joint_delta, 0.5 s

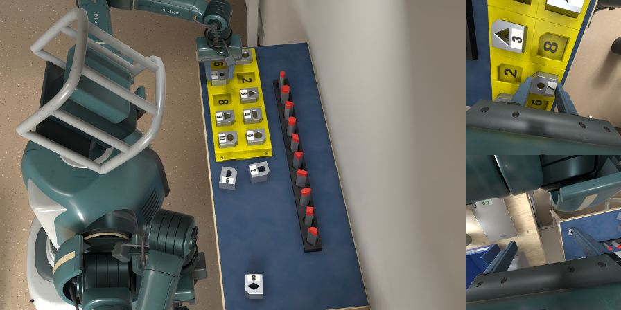R joints 170 75 -110 134 -33 115 -111, 180 -281 304, 0 0 -100, 0 100 0, 110. L joints 98 99 -107 116 -95 83 -72, 312 465 21, 0 0 -100, -100 1 0, 46. Torso joints 371. Base. Camera 218 -812 1429, 6 58 -81, 99 -11 -1

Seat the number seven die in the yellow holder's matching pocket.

L491497493496495484501491 B500500500
